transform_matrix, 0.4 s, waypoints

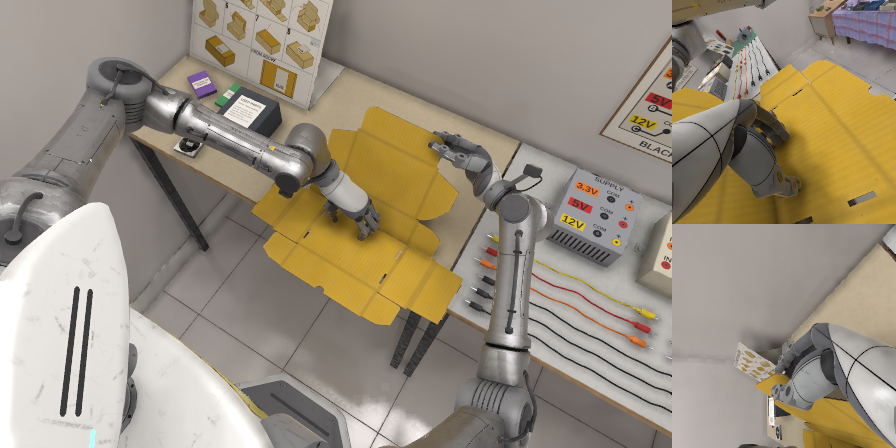R 721 -46 1012, -15 97 18, 86 22 -46, 14, tips 16 35 134, 25 66 136, 6 65 135, -11 66 132. L 554 59 818, 0 0 -100, -6 100 0, 57, tips 13 -14 134, 25 -87 135, 7 -87 135, -11 -88 131. Base. Camera 123 -209 1751, 40 28 -88, 55 -84 -2
right matrix: 0.488 0.860 -0.151 0.721 -0.081 0.217 0.973 -0.046 0.869 -0.462 0.175 1.012; gripper: 0.014; thumb: 0.016 0.035 0.134; index: 0.025 0.066 0.136; middle: 0.006 0.065 0.135; ring: -0.011 0.066 0.132
left matrix: -0.998 -0.057 0.003 0.554 -0.057 0.998 -0.004 0.059 -0.003 -0.005 -1.000 0.818; gripper: 0.057; thumb: 0.013 -0.014 0.134; index: 0.025 -0.087 0.135; middle: 0.007 -0.087 0.135; ring: -0.011 -0.088 0.131
base: 0.000 0.000 0.000

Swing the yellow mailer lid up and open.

right matrix: 0.489 0.859 -0.151 0.725 -0.080 0.217 0.973 -0.045 0.869 -0.464 0.175 1.010; thumb: 0.016 0.036 0.134; index: 0.025 0.066 0.135
left matrix: -0.998 -0.056 -0.001 0.553 -0.056 0.998 -0.016 0.060 0.002 -0.016 -1.000 0.807; gripper: 0.042; thumb: 0.013 -0.017 0.134; index: 0.025 -0.087 0.136; middle: 0.006 -0.087 0.136; ring: -0.011 -0.087 0.131
